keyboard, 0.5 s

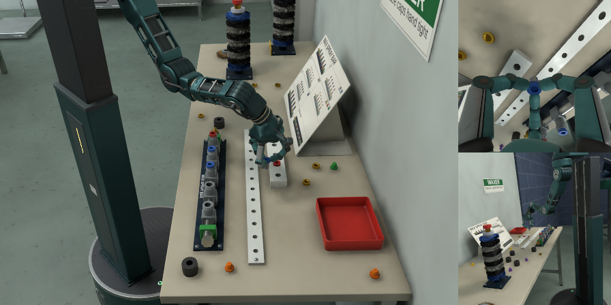R 83 800 1068, 0 100 0, -99 0 -12, 19, tips 0 -18 135, 15 9 135, -15 9 136. Base. Camera 895, -2 58 81, 100 3 0

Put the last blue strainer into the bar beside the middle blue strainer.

> a114 r37 s57 x15
